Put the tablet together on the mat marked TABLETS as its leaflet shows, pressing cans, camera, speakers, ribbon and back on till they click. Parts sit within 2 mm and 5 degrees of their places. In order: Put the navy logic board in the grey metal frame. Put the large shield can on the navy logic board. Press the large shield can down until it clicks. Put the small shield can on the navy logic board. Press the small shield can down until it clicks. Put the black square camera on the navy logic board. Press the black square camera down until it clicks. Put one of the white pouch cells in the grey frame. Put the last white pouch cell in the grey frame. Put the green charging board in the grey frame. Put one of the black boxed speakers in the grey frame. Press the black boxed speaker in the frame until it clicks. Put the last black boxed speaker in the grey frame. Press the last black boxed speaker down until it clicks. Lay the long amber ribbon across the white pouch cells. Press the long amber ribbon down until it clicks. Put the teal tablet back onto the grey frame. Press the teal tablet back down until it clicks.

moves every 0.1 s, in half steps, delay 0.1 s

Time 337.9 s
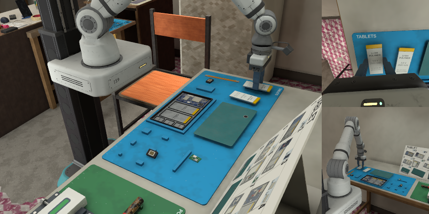C532 R581639496501600500449500414043e512519511

R438482475500502500500
R417486466
R401490460
R394496457
R391498456501502502500
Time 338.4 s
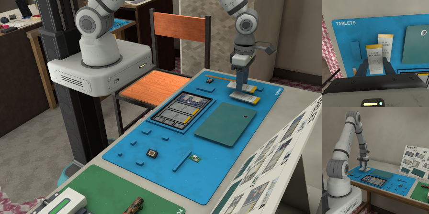C532 R562635489501600500448501415043e503509507

R393500455
R393498455500502500500
R393500455
R391498456
R394500457501502502500
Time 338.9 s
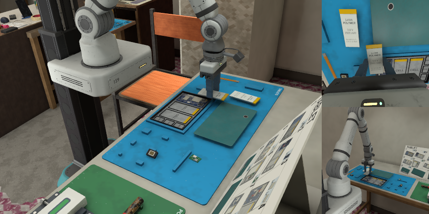C532 R535636478501600501447501415043e490500501

R401504460
R414510463
R435516473
R459518484498502501500
R480512493
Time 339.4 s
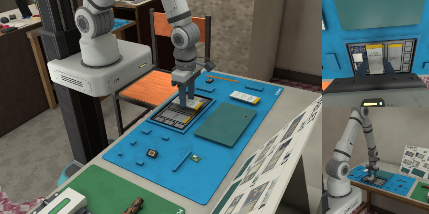C532 R514638469501600501446501416043e479496494

R493506496
R499500498
hold
hold
R501506502502500499500
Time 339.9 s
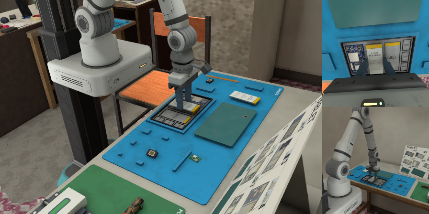C532 R512639469501600500445500416043e479497493

R501512502
R501516502502500501500
R500512500
R500510500
hold
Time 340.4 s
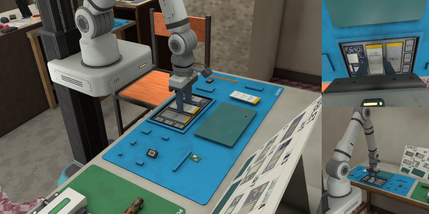C532 R512642469500600501445501416043e481499491

R500506500
hold
hold
R500500500
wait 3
R500500500500500500510
R500500500500500500504
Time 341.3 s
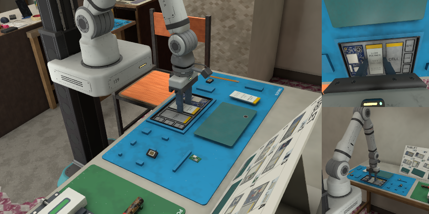C532 R512642469500600501445501416043e481499491

R500498500
R500494500
R501492502498500499500
hold
R500496500
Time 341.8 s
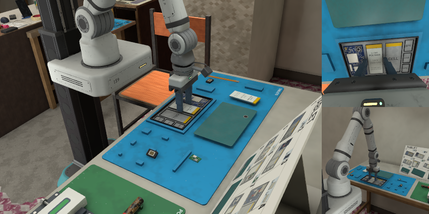C532 R512641469501600500445501416047e481498492

hold
R499498498500500500460
R498500501500500500460
R500500500500500500462
hold
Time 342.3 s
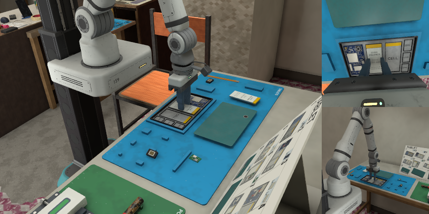C532 R512641469501600500445501416025e480498492

hold
hold
hold
hold
R500502500
R500508500
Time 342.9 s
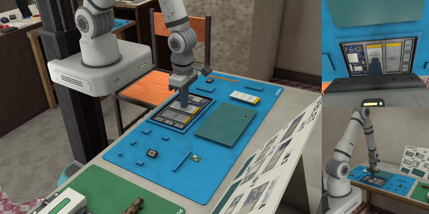C532 R512641469501600500445501416000e481498492

R500512500
hold
hold
R500492500
R502478499
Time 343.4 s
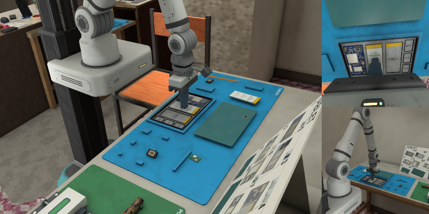C532 R512642469501600500445501416000e481499492

R515470502500502500500
R531472508500502500540
R557482514500502500540
R577488517500502500540
R590494520500504500540
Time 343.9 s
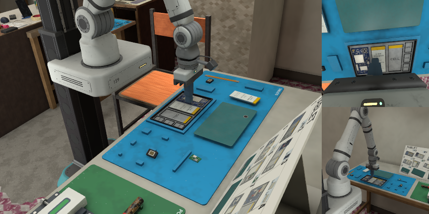C532 R518636470501600500444501417001e480497495

R596498520500504500540
R598500520500504500534
R597500522
R597500522502502499500
R596500520502502499500
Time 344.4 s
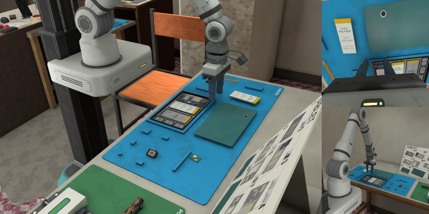C532 R542635475500600500442500419046e492503499

R590504520499504498500
R579506517499504498500
R557510514
R539512508
R518510504
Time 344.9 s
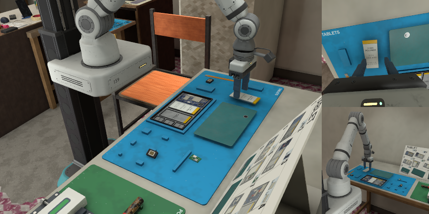C532 R563636479500600500440501420053e503511502

R506502500
hold
R500498500
R500500500500502500500
hold
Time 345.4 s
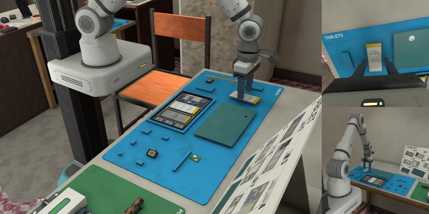C532 R565638480501600501440501420053e504513502

hold
hold
R501502502
R502506501
R502510501
R502512501
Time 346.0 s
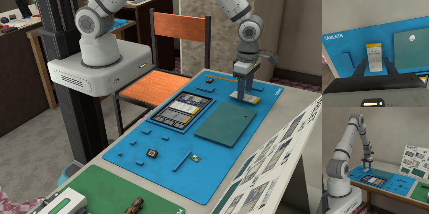C532 R565638480500600501439501421053e505513502

R500510500
R500508500
hold
hold
R500500500500500500487
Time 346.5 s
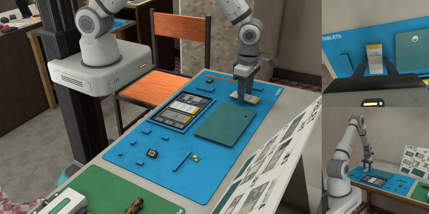C532 R566641480500600501439501421053e506514501

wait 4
R500498500500500500496
hold
hold
hold
R498492501
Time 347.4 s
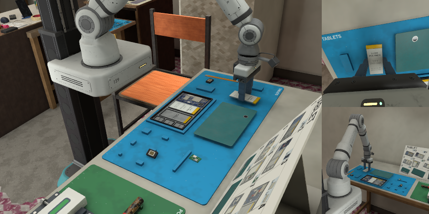C532 R566640480500600501439501421043e506514501

R496484501
R484478496
R468480488500498500500
R444482477500496500500
R426486470
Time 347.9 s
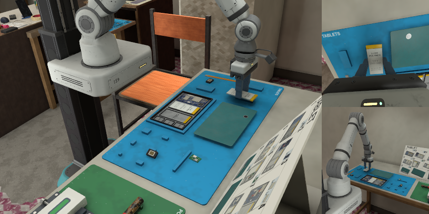C532 R561637479501600501440501420043e503511501

R413492467500498500500
R406496465500498500500
R404498463498496501500
R404498463
R406500463501496502500
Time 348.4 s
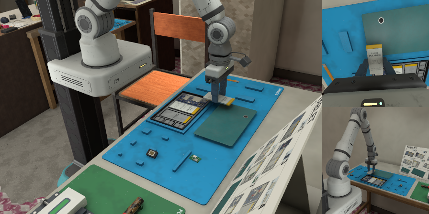C532 R539635470501600500442501418043e491503497

R406500463
R406500463501498502500
R406500465498498501500
R413504467498496501500
R422508471
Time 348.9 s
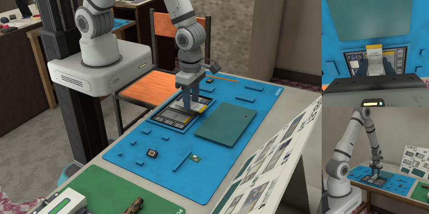C532 R515636461501600500444501417043e479498491

R443514478501498502500
R461518485
R481514492500498500500
hold
hold
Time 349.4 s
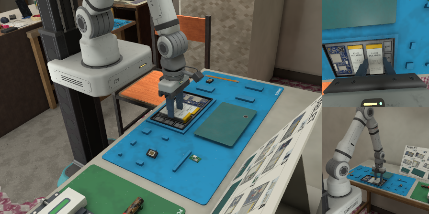C532 R504639457501600501446501416043e475498486

hold
hold
R501506502500502500500
R501512502502502501500
R501516502
R502514499
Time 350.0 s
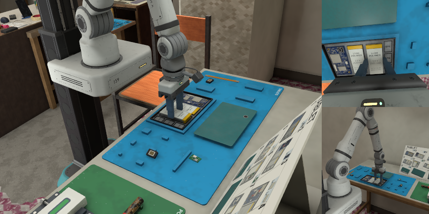C532 R504640457500600501445501416043e475498486

R501510502
R500506500
R500506500
hold
R500504500
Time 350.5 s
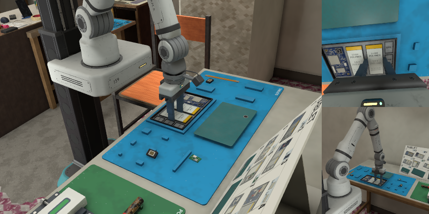C532 R504642457500600501445501416043e477500484

hold
hold
R500500500
hold
hold
hold
R500500500500500500510
R500500500500500500504
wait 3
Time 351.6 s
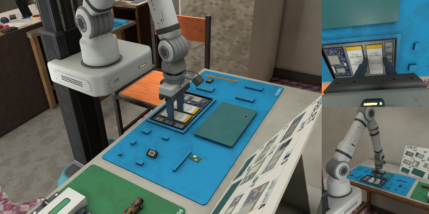C532 R504642457500600501445501416047e477500484

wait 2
R500486500
R499474498499498498500
R502472491499488498500
R504480482500476500478
R508484469500466500500
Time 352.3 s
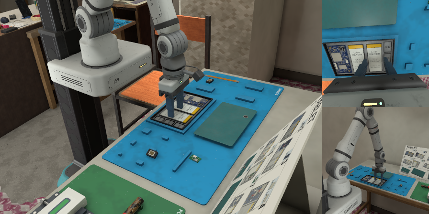C532 R505638456501600501450501414047e474497486

R510486458500462500500
R512490449500460500500
R513496445500460500500
R513498445500460500500
R513498445498460501500
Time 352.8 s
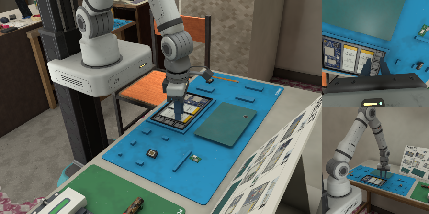C532 R507635445500600501481501402025e474499483

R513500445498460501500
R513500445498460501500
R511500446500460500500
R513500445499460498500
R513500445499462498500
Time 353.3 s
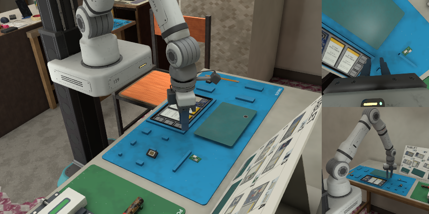C532 R510635431499600501516501401025e475504476

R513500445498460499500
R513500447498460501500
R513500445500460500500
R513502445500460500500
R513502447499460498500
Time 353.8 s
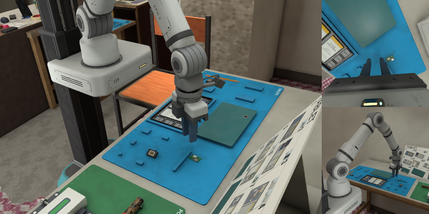C532 R514635417500600501549501413025e476509469

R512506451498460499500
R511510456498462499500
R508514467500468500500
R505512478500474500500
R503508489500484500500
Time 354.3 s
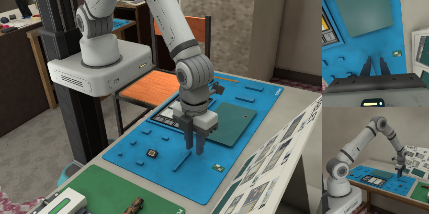C532 R516638406500600501574500432025e477516463

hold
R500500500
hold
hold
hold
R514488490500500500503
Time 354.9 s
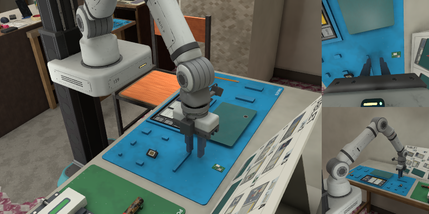C532 R516638405500600500577500436025e478518462

R531478477500498500500
R554482463500496500500
R565496456500494500500
R558512460
R538520471499496498500
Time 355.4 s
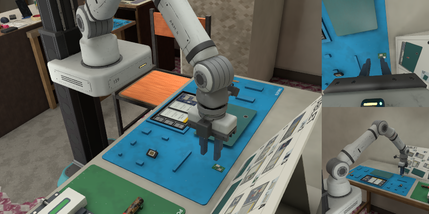C532 R527636398500600500579500438028e482523460

R517516487
hold
R502500499498500501500
hold
hold
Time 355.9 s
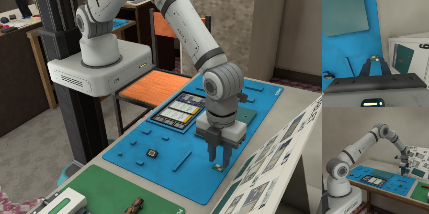C532 R531638395501600500579499439028e485529458

hold
R500510500
R500520500500502500500
R500524500
R500516500
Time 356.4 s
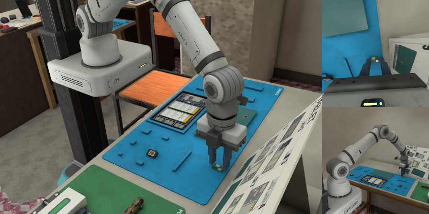C532 R531641395500600500579500439028e485530457

R500510500
R500506500
hold
hold
R500502500500500500488
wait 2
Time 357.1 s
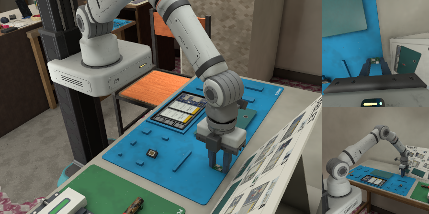C532 R531643395500600500579500439028e486531456

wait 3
R500502500500500500495
hold
hold
R500486500
R499472502
R491462515499498498500
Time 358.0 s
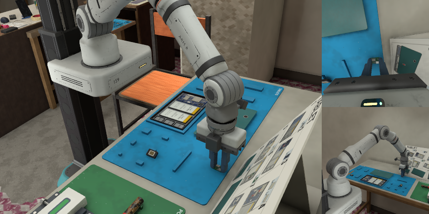C532 R531643395500600500579500439020e486531457

R480468534
R466476559500496500500
R452484579
R445492591501496502500
R440496596
